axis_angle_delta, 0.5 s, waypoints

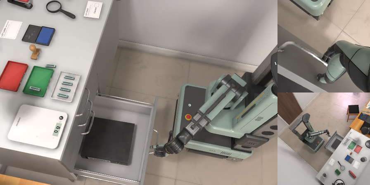R 423 368 395, 83 0 -56, -56 0 -83, 41, tips 15 21 124, 21 77 125, 4 77 125, -13 78 122. Camera 527 836 2037, 3 -45 -89, -98 -19 6

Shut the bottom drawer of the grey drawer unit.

position: 13.0 0.1 -0.2; rotation: -0.11 -0.99 0.03 1.5; gripper: 5.2; thumb: 0.0 -1.1 0.1; index: 0.0 0.0 0.0; middle: 0.0 0.0 0.0; ring: 0.0 0.0 0.0
